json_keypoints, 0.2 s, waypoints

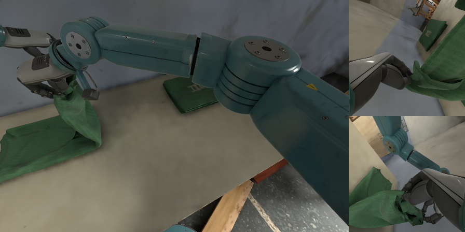R 455 320 275, 31 39 -86, -24 91 33, 0, tips 13 42 123, 21 54 125, 4 54 124. L 641 409 276, 47 4 -88, -54 81 -25, 0, tips 14 -42 122, 22 -55 125, 4 -55 125. Base. Head 0 49. Camera 165 0 512, 66 0 -75, 0 -100 0
{"right": {"points": [417.5, 272.6, 379.2, 457.2, 310.7, 272.1, 452.5, 329.0, 278.7], "thumb": [12.7, 42.1, 122.6], "index": [21.2, 53.6, 124.9], "middle": [3.5, 54.0, 124.5]}, "left": {"points": [584.5, 404.4, 381.6, 635.5, 417.5, 273.3, 646.2, 401.3, 278.2], "thumb": [13.9, -41.8, 122.3], "index": [22.1, -54.7, 124.6], "middle": [4.3, -55.4, 125.2]}, "base": [0.0, 0.0, 0.000], "head": [-0.001, 0.849]}

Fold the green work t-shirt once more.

{"right": {"points": [416.1, 272.1, 393.5, 457.5, 310.8, 287.2, 452.7, 329.0, 293.9], "thumb": [19.8, 71.7, 107.2], "index": [18.8, 32.1, 113.9], "middle": [4.7, 43.0, 119.0]}, "left": {"points": [581.4, 409.3, 395.0, 636.1, 417.7, 288.0, 646.6, 401.8, 294.0], "thumb": [19.7, -70.7, 107.1], "index": [19.8, -33.8, 114.3], "middle": [4.4, -45.2, 119.5]}, "base": [0.1, -0.2, 0.000]}
